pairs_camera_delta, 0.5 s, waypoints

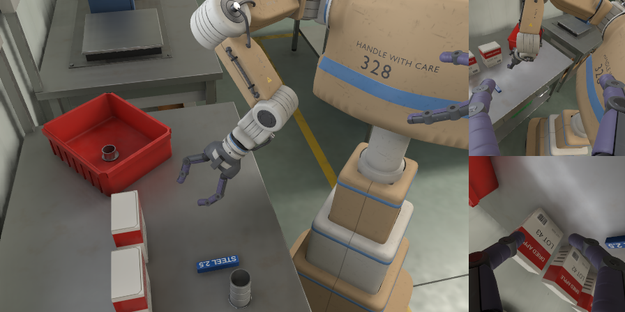R -100 80 986, -64 63 43, 68 73 -7, 54, tips 0 -36 146, 0 35 147. L 316 -111 658, -69 -10 71, 54 -73 42, 126, tips 0 75 146, 0 -74 147. Camera 860, 0 -73 -68

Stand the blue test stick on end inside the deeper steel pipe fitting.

R: position x=+77 y=+72 z=-31 rotation rx=-24.9 ry=+21.9 rz=+15.4 grip=+1 index index_x=+0 index_y=+0 index_z=+0 | L: position x=+0 y=+0 z=+0
